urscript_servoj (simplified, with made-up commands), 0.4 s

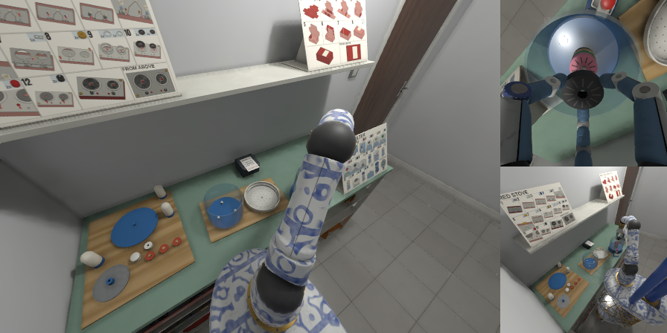R joints 57 35 -1 79 0 66 -78, 342 -452 1061, 0 0 -100, 94 34 0, 48, tips 0 -31 146, 26 16 146, -30 16 147. Torso joints 594. Base. Camera 12 110 1623, 63 -36 -69, -50 -87 0
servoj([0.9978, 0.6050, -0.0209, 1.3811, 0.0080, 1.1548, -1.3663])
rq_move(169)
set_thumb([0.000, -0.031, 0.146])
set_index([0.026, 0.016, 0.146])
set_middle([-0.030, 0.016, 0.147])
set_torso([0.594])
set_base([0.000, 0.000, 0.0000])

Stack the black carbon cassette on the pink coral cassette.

servoj([0.9957, 0.6212, -0.0209, 1.4311, 0.0081, 1.0874, -1.3639])
rq_move(196)
set_thumb([0.000, -0.021, 0.143])
set_index([0.015, 0.009, 0.142])
set_middle([-0.016, 0.009, 0.142])
